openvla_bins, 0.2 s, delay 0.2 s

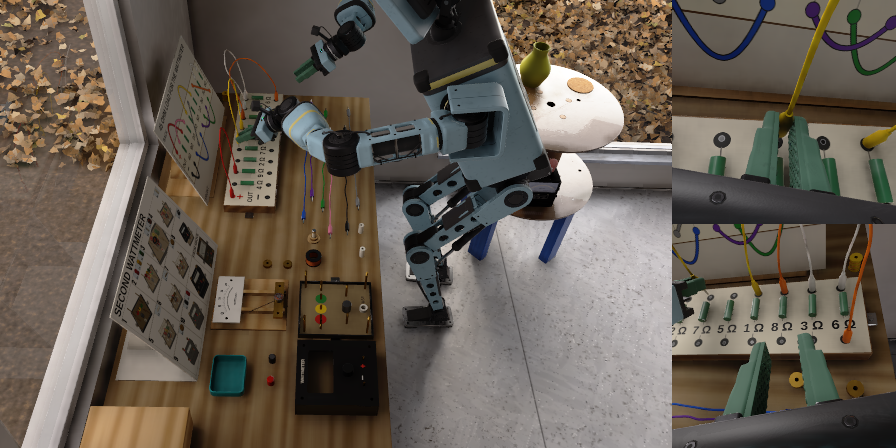R -117 -473 2099, -80 51 32, -20 -73 65, 24. L -293 -268 2035, -81 28 51, 16 -73 67, 10. Base. Camera 1420, 4 -67 -74

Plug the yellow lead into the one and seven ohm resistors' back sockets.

128 128 128 128 128 128 56 128 133 133 128 128 128 0 128 128 128
